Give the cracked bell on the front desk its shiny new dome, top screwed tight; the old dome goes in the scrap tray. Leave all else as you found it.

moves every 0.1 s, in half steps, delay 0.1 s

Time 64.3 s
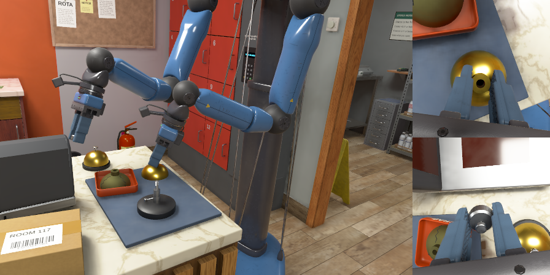C519 R414581455476591467437511577028e471556535 L467599465461592499497500600022e562566492

hold
hold
L501488501
L500476500
L501454496
L502432489
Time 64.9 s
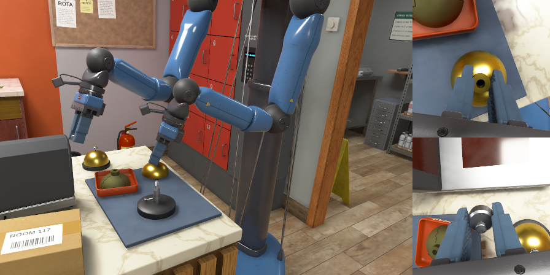C519 R414581455476591467437511577028e471556535 L467595465461592499497500600021e560566491

L504420474500494500500
L506420454500488500500
L512438430500482500500
L514460413500476500500
L517480403500472500500
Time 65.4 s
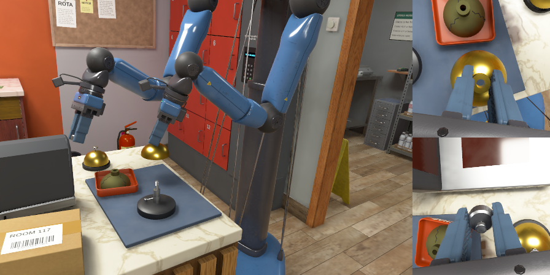C519 R414581455476591467437511577028e471556535 L469577452462592495486500599021e552564485

L519492398499472501500
L517500400499474501500
L515502406497476500500
L513506423499484499500
L511506440500490500500
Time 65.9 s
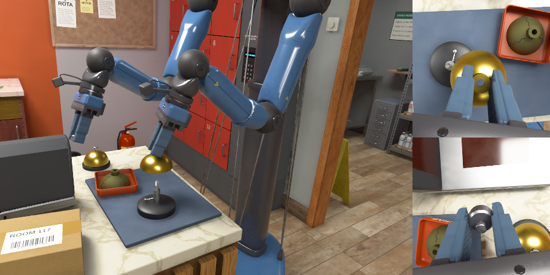C519 R414581455476591467437511577028e471556535 L473576426464592486463500593021e549561476

L508504461
L504500477
L504500490
hold
hold
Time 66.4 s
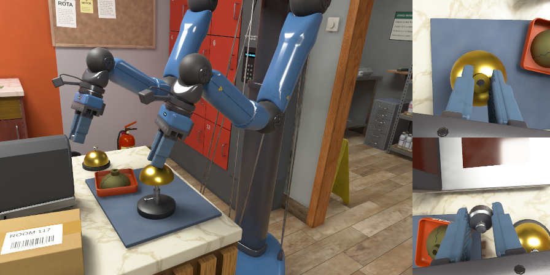C519 R414581455476591467437511577028e471556535 L474577417464592485461500592021e549560473

hold
hold
L499508501
L499518501
L501530501
L501536501
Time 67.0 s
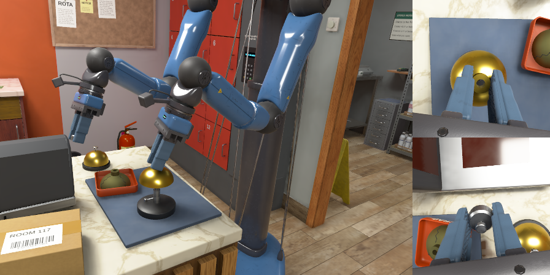C519 R414581455476591467437511577028e471556535 L474580418464592485461500592021e550561474

L501534501
L501528501
L501526501
L501524501
L500520500
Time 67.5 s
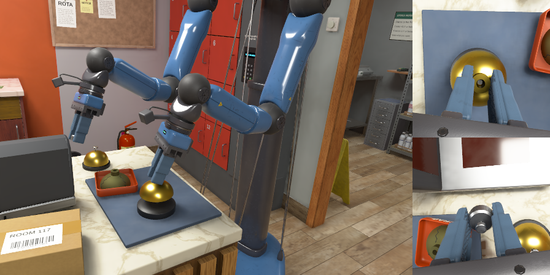C519 R414581455476591467437511577028e471556535 L474590418464592485461500592021e552562476

L500516500
hold
hold
hold
R510500495 L500500500500500500540
